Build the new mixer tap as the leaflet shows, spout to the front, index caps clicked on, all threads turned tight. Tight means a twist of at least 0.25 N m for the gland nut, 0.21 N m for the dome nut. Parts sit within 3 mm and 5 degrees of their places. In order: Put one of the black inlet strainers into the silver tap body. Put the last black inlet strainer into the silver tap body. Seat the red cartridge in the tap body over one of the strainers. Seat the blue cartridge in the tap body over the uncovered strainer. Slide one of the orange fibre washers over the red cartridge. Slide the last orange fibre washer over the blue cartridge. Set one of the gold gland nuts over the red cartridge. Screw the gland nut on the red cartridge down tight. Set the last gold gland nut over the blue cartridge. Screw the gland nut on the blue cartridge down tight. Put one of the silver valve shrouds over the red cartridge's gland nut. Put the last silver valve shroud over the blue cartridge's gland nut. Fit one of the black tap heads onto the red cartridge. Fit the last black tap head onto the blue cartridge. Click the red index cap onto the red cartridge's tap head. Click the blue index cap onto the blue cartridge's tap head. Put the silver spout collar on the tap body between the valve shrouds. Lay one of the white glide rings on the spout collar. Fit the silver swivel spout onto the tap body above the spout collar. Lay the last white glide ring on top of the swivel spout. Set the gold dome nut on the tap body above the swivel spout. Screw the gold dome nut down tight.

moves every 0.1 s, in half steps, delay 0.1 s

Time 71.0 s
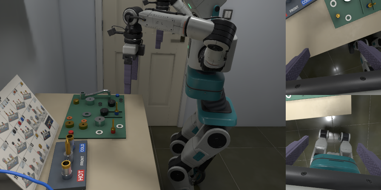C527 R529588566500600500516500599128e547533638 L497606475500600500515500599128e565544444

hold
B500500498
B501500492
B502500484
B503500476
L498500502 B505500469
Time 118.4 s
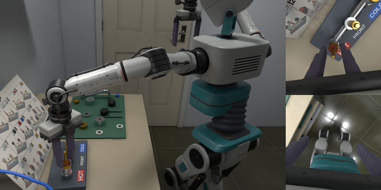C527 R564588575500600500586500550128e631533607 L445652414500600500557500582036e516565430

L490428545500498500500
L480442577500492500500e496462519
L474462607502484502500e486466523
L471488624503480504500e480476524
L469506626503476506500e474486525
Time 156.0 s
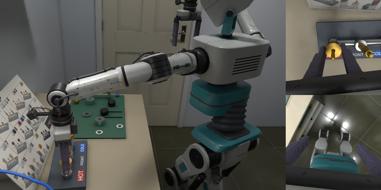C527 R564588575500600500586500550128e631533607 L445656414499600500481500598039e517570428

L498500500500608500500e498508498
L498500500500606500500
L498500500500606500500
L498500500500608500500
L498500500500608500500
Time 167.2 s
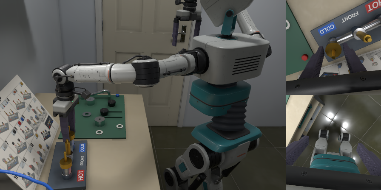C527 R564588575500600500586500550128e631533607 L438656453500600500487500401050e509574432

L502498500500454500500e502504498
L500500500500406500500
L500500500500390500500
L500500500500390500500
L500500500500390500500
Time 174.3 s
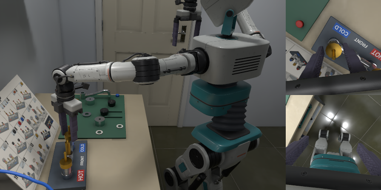C527 R564588575500600500586500550128e631533607 L438656453500600500585500447050e509573433

L500500500500384500500e498494502
L500500500500384500500
L500500500500386500500
L500500500500386500500
L502500500500384498500
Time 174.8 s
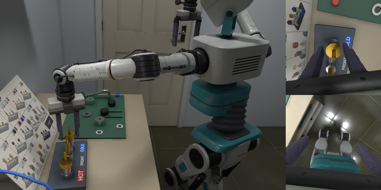C527 R564588575500600500586500550128e631533607 L438656453500600500585500552050e509570433

L500500500500384500500
L500500502500384500500
L500500500500384500500
L500500500500384500500
L500500500500384500500
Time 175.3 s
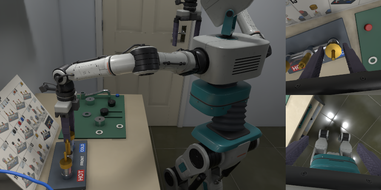C527 R564588575500600500586500550128e631533607 L438656453500600500480500598050e508565436

L500500500500386500500e499492504
L500500500500386500500
L500500500500384500500
L500500500500384500500
L500500500500384500500
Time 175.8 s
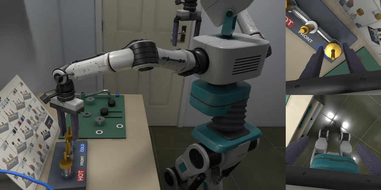C527 R564588575500600500586500550128e631533607 L438656453500600500407500537050e507563437

L500500500500384500500
L500498500500384500500
L500498500500386500500
L500500498498394500460
L500500498498434500460
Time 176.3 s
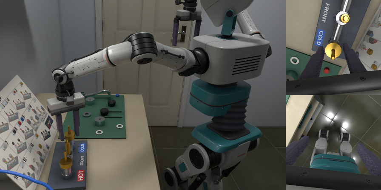C527 R564588575500600500586500550128e631533607 L438656453500600500425500434050e505558441

L500500500500476502460
hold
hold
L500500500500502500461
hold
hold
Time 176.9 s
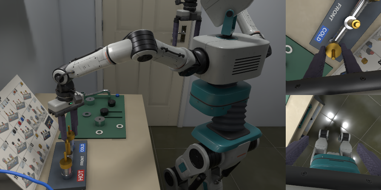C527 R564588575500600500586500550128e631533607 L438656453500600500440500420039e505556442

L500500500500550500500
L500500500500598500500
L500500500500614500500
L500500500500616500500
L500500500500616500500
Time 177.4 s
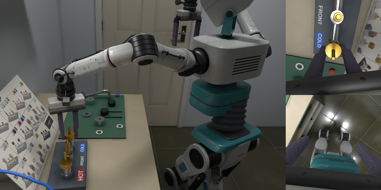C527 R564588575500600500586500550128e631533607 L438656453500600500402500478039e507560438

L500500500500616500500
L500500500500616500500
L500500500500614500500
L498500500500614500500
L498500500500616500500
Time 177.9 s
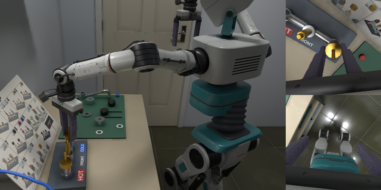C527 R564588575500600500586500550128e631533607 L438656453499600500429500570039e508564436

L498500500500616500500
L498500500500616500500
L498500500500616500500
L498500500500616500500
L498500500500616500500
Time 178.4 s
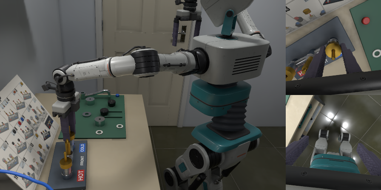C527 R564588575500600500586500550128e631533607 L438656453500600500531500595039e508568434

L498500500500616500500
L498500500500616500500
L498500500502616500500
L498500500502616500500
L498500500500616500500
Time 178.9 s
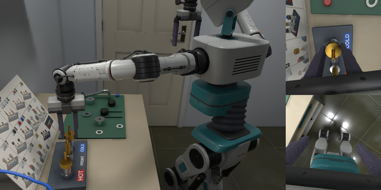C527 R564588575500600500586500550128e631533607 L438656453500600500599500515039e509571433

L498500500500616500500
L498500500500616500500
L498500500500616500500
L498500500500616500500
L498500500500616500500
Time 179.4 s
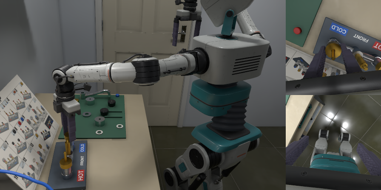C527 R564588575500600500586500550128e631533607 L438656453500600500557500418039e509574432

L498500500500606500500
L498500500500566500500
L498500500500524500500
hold
hold
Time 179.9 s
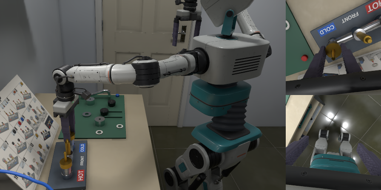C527 R564588575500600500586500550128e631533607 L438656453500600500487500401039e509575432

L498500500500498500511
hold
hold
hold
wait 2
L502500500500450500500e502504498
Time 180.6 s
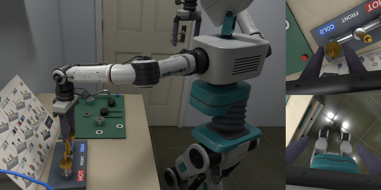C527 R564588575500600500586500550128e631533607 L438656453500600500487500401050e509575432

L502500500500402500500
L500500500500386500500
L500500500500384500500
L500500500500384500500
L500500500500384500500
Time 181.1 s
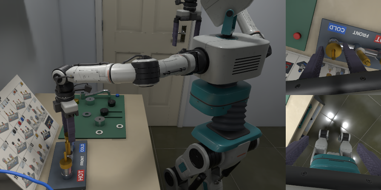C527 R564588575500600500586500550128e631533607 L438656453500600500563500423050e509574432

L500500500500384500500
L500500500498386500500
L500500500498386500500
L500500500500384500500
L500500500500384500500
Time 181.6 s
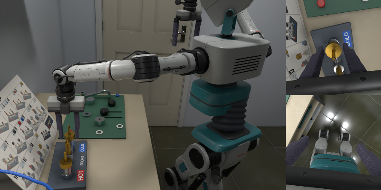C527 R564588575500600500586500550128e631533607 L438656453500600500598500522050e508570433

L500500500500384500500
L500500500500384500500
L500500500500384500500e500494502
L500500500500386500500
L500500500500386500500
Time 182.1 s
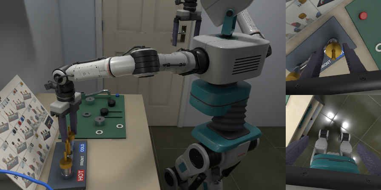C527 R564588575500600500586500550128e631533607 L438656453500600500513500599050e508567435

L500500500500384500500
L500500502500384500500
L500500500500384500500
L500500500500384500500
L500500500500384500500
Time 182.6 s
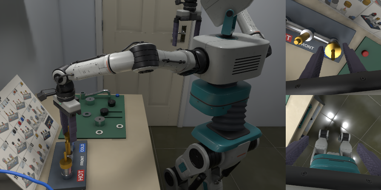C527 R564588575500600500586500550128e631533607 L438656453500600500424500565050e507564436

L500500500500386500500
L500500500500386500500
L500500500498384500500
L500500500498384500500
L500500500500392502460
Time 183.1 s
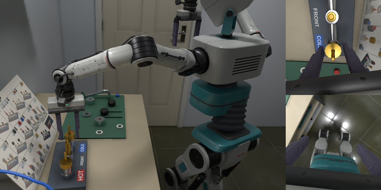C527 R564588575500600500586500550128e631533607 L438656453500600500408500461050e505559440

L502500498500434502460
L500500500500478500460
L500500500
L500500500500500500490
L500500500500500500490
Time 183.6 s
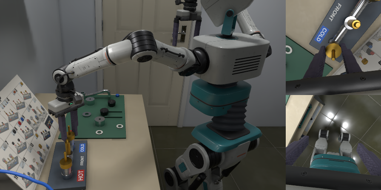C527 R564588575500600500586500550128e631533607 L438656453500600500440500420039e505556441

L500500500500500500490
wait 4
L500500500500546500500
L498500500500592500500
L498500500500608500500
L498500500500608500500
L500500500500608500500
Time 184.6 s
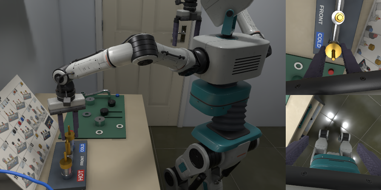C527 R564588575500600500586500550128e631533607 L438656453500600500407500464039e506559439

L500500500500608500500
L500500500500608500500
L500500500500608500500
L500500500500608498500
L500500500500608498500
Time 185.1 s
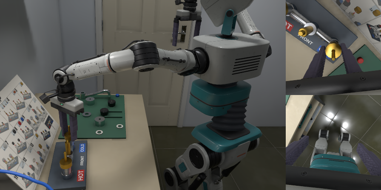C527 R564588575500600500586500550128e631533607 L438656453499600500421500562039e507563436

L500500500500608500500
L500500500500608500500
L500500500500608500500
L500500500500606498500
L500500500500608500500
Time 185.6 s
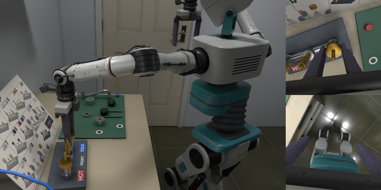C527 R564588575500600500586500550128e631533607 L438656453499600500513500599039e508567434

L500500500500608500500
L500500500500608500500
L500500500500608500500
L500500500500608500500
L500500500500608500500
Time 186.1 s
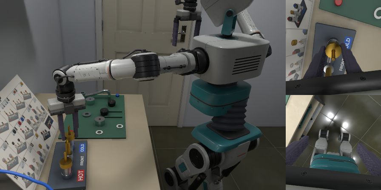C527 R564588575500600500586500550128e631533607 L438656453500600500592500540039e508570433

L500500500500608500500
L498500500500608500500
L498500500500608500500
L498500500500608500500e498514498
L498500500500608500500
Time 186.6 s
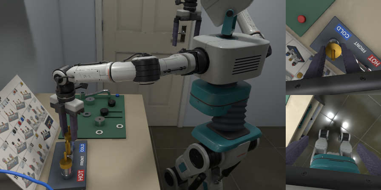C527 R564588575500600500586500550128e631533607 L438657453500600500581500442039e509573432

L498500500500600500500
L498500500500562500500
L498500500500522500500
hold
hold
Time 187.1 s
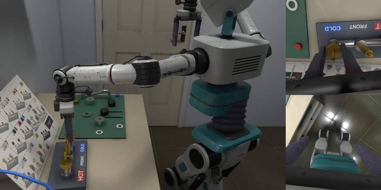C527 R564588575500600500586500550128e631533607 L438657453500600500527500404039e509575432

L498500500500504500511
hold
hold
hold
hold
hold
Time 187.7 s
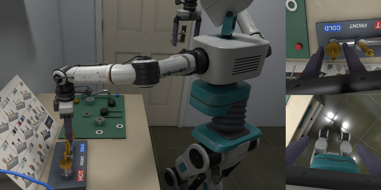C527 R564588575500600500586500550128e631533607 L438657453500600500526500403050e509575432

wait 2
L500480500500492500500
L503462506500480500509
L513458524500452500500
L521462547500424500500
L527476564500408500500
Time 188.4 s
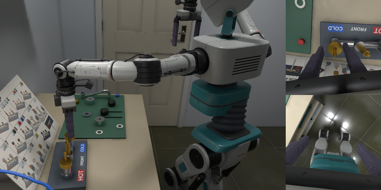C527 R564588575500600500586500550128e631533607 L439650455500600500544500410059e510573432

L533492575500400498500e498494502
L534504579500398498500
L534512579500398500500
L534518579502398500500
L533520577502398500500
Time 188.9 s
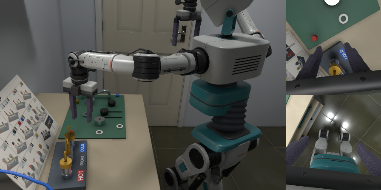C527 R564588575500600500586500550128e631533607 L448648475500600499598500481059e509570433

L533524575502398500500
L533528575502398500500
L532530573500398500500e466518525
L529534568500404500500
L522532549502422500500
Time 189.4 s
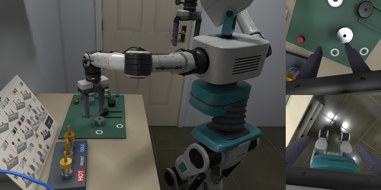C527 R564588575500600500586500550128e631533607 L457655496500600500571501570059e502571439

L514528530502446500500
L507516515502472500500
hold
hold
L500498498500500500500
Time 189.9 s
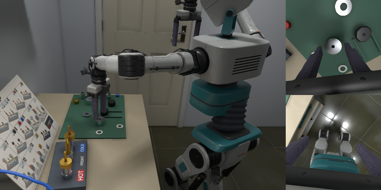C527 R564588575500600500586500550128e631533607 L460661504500600500535500594059e497573442

hold
L500502500
L500512500
L500524500
L500534500
L502538500
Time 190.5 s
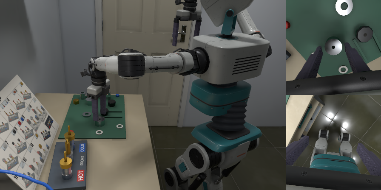C527 R564588575500600500586500550128e631533607 L460664504500600500535500594059e497573443

L500532500
L500524498500500500485
L500514500
hold
hold
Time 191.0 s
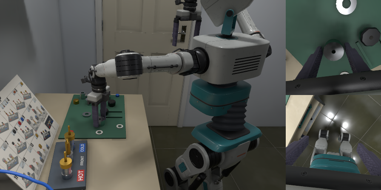C527 R564588575500600500586500550128e631533607 L460671504500600500535500594059e495574444

hold
hold
L500500500500500500495
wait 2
L500480498
L498460492
L496444466
L490436437
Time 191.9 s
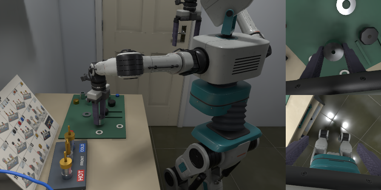C527 R564588575500600500586500550128e631533607 L460667503500600500535500594048e497573443

L485438411e559472456
L480446396e563474457
L480452386e560478464
L480456384498498498500e555484469
L479462382
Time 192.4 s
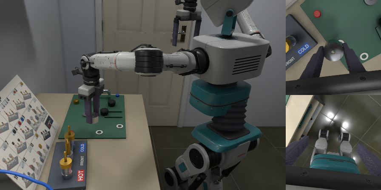C527 R564588575500600500586500550128e631533607 L456651478500600501535499594048e513565432

L479466380
L479470380
L479470380
L477474380
L479478380498498500500
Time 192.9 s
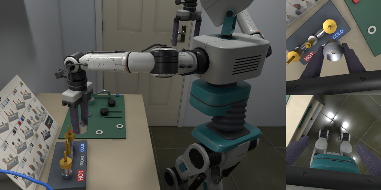C527 R564588575500600500586500550128e631533607 L450641442500600501534499594048e523564427

L480484388
L481490402
L484498428
L491506455
L496506480
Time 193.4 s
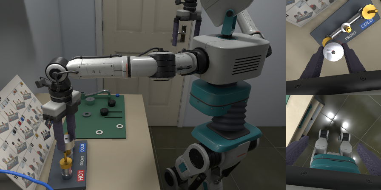C527 R564588575500600500586500550128e631533607 L446638417500600501533499594048e520567427

L497502496
hold
hold
hold
hold
L498514500
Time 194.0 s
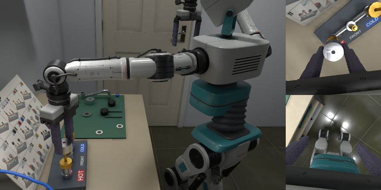C527 R564588575500600500586500550128e631533607 L445638414500600500533500594048e519567428

L498528498
L498534498
L500532498
L500530500
L500524500
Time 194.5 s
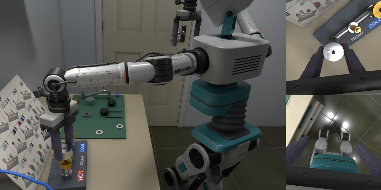C527 R564588575500600500586500550128e631533607 L445645414500600500533500594048e518570427

L500514502
hold
hold
hold
L500508500
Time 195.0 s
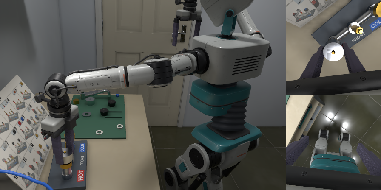C527 R564588575500600500586500550128e631533607 L445649414500600500533500594048e518572427

L500520500
L498530500
L500534500
L500530500
L500522500500500500510
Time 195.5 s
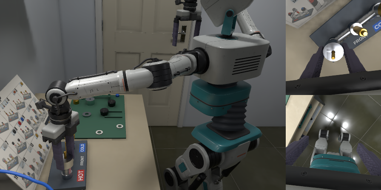C527 R564588575500600500586500550128e631533607 L445656414500600500533500594048e517575427

hold
hold
hold
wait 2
L500480500
L500456498
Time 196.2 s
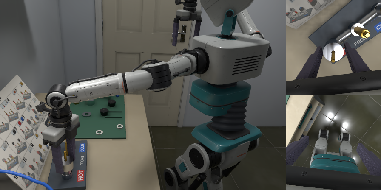C527 R564588575500600500586500550128e631533607 L445657414500600500533500594058e517574427

L500438500
L501430506
L499440529500498502500
L497456558503494504500
L497474592503492506500
